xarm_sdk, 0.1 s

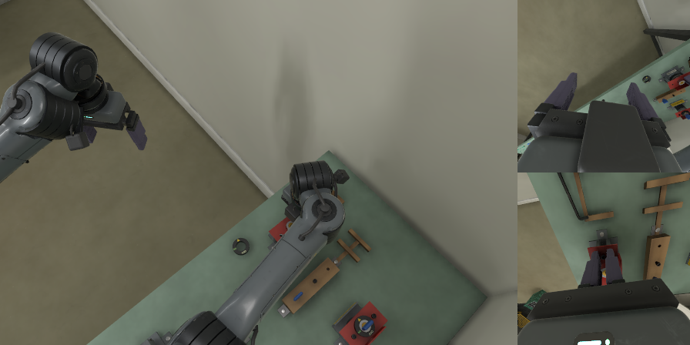R 472 -462 82, 0 0 -100, -63 -77 0, 14. L 504 -73 293, 0 0 -100, 0 -100 0, 94. Base. Camera 175 -411 910, 43 7 -90, 16 -99 0
right.set_servo_cartesian([471.8, -461.6, 82.4, 179.8, -0.2, -39.2])
right.set_gripper_position(123)
left.set_servo_cartesian([504.0, -73.1, 293.3, -180.0, 0.0, 0.0])
left.set_gripper_position(850)
base.move(0.0, 0.0, 0.0)

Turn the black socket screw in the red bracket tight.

right.set_servo_cartesian([472.1, -461.7, 82.8, 179.9, -0.3, -39.6])
right.set_gripper_position(0)
left.set_servo_cartesian([504.1, -73.3, 293.4, -180.0, 0.0, 0.0])
base.move(0.3, 0.0, 0.0)
